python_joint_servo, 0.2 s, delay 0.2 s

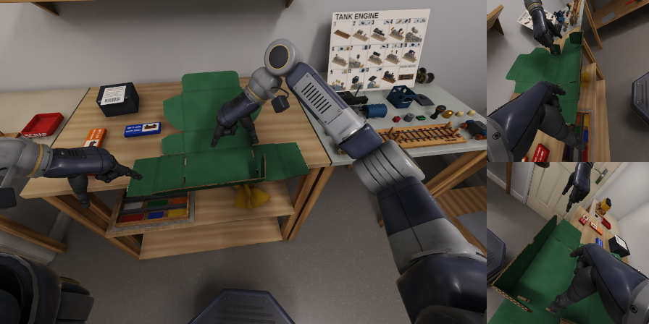R joints 7 78 -55 64 90 -91 -48, 505 55 922, -1 -1 -100, -19 98 -1, 72, tips 15 -13 123, 15 106 124, 6 43 75, -10 40 66, -21 39 60. L joints 93 63 -57 117 97 -98 -28, 338 320 917, 0 0 -100, -68 73 0, 72, tips 15 13 123, 15 -106 124, 7 -44 74, -10 -40 66, -21 -39 59. Torso joints 455. Base. Camera 110 7 1311, 64 4 -77, 6 -100 0
right.servo_j([0.120, 1.353, -0.955, 1.111, 1.573, -1.585, -0.830])
right.gripper.move(0.072)
right.move_thumb(0.015, -0.013, 0.123)
right.move_index(0.015, 0.106, 0.124)
right.move_middle(0.006, 0.043, 0.075)
right.move_ring(-0.010, 0.040, 0.066)
right.move_little(-0.021, 0.039, 0.060)
left.servo_j([1.629, 1.101, -0.993, 2.039, 1.699, -1.707, -0.492])
left.gripper.move(0.072)
left.move_thumb(0.015, 0.013, 0.123)
left.move_index(0.015, -0.106, 0.124)
left.move_middle(0.007, -0.044, 0.074)
left.move_ring(-0.010, -0.040, 0.066)
left.move_little(-0.021, -0.039, 0.059)
torso.move(0.455)
base.move(0.000, 0.000, 0.000)

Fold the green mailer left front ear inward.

right.servo_j([0.102, 1.202, -1.011, 1.105, 1.493, -1.472, -0.925])
right.move_index(0.016, 0.105, 0.124)
left.servo_j([1.698, 0.955, -1.114, 2.131, 1.683, -1.768, -0.693])
left.move_thumb(0.015, 0.012, 0.123)
left.move_index(0.015, -0.105, 0.124)
left.move_ring(-0.010, -0.040, 0.065)
